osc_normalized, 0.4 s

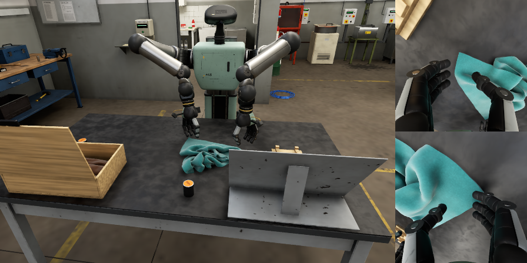R 500 -92 54, 22 17 -96, -76 -59 -28, 51, tips 0 -38 145, 23 30 146, 0 30 147, -23 30 147. L 584 163 80, -1 0 -100, 67 -74 -1, 42, tips 0 31 145, 23 -29 146, 0 -29 147, -23 -29 146. Base. Camera 1628 130 666, -87 -15 -46, -16 99 -3

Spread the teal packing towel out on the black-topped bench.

[-0.014, -0.013, -0.025, -0.071, 0.097, -0.013, 0.30, 0.000, 0.006, -0.001, 0.000, -0.002, 0.000, 0.000, -0.003, 0.000, 0.000, -0.002, 0.000, 0.019, -0.031, -0.042, -0.001, 0.004, -0.374, 0.34, 0.000, 0.000, 0.000, 0.000, 0.000, 0.000, 0.000, 0.000, 0.000, 0.000, 0.000, 0.000, 0.000, 0.000, 0.000]
